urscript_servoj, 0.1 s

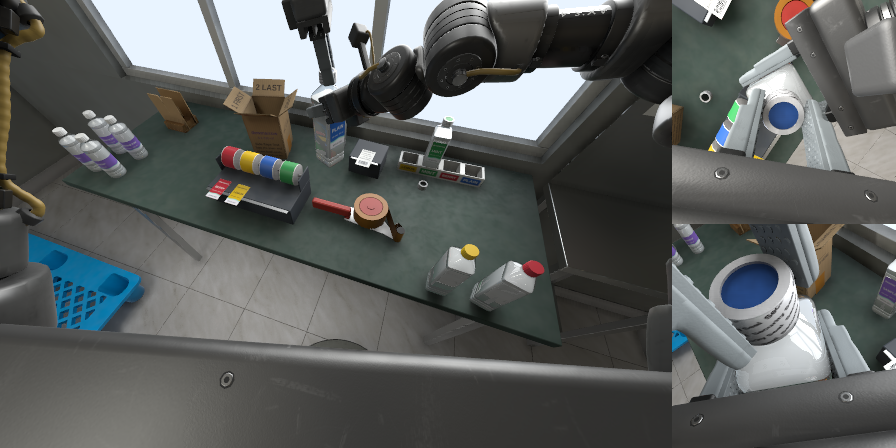R joints 110 18 -102 107 -34 -25 -51, 608 63 1155, 60 62 -50, 72 -69 0, 53. L joints 131 1 -122 63 -68 56 -112, 596 49 1227, 1 -21 -98, -100 -4 0, 33. Torso joints 742. Base. Camera 122 5 1425, 56 4 -83, 6 -100 0
servoj([1.9210, 0.3125, -1.7822, 1.8700, -0.5998, -0.4294, -0.8932]) # right
rq_move(131) # right
servoj([2.2924, 0.0116, -2.1268, 1.0947, -1.1894, 0.9750, -1.9487]) # left
rq_move(179) # left
set_torso([0.742])
set_base([0.000, 0.000, 0.0000])

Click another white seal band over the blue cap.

servoj([1.9283, 0.3145, -1.7773, 1.8742, -0.6016, -0.4302, -0.8875]) # right
rq_move(154) # right
servoj([2.2654, 0.0343, -2.0953, 1.1385, -1.1795, 0.9207, -1.9197]) # left
rq_move(202) # left
set_base([0.000, 0.000, 0.0005])
